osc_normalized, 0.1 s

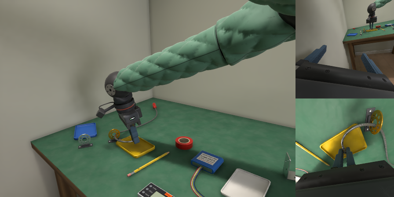R 556 -495 833, 4 -20 -98, 98 19 0, 11. L 408 173 909, 69 -72 -7, -67 -60 -43, 110. Camera -65 -431 1171, 94 -18 -29, -20 -98 -5

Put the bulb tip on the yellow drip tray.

[0.001, -0.006, -0.024, 0.000, 0.000, 0.000, 1.00, 0.000, 0.000, 0.000, 0.000, 0.000, 0.000, -1.00]
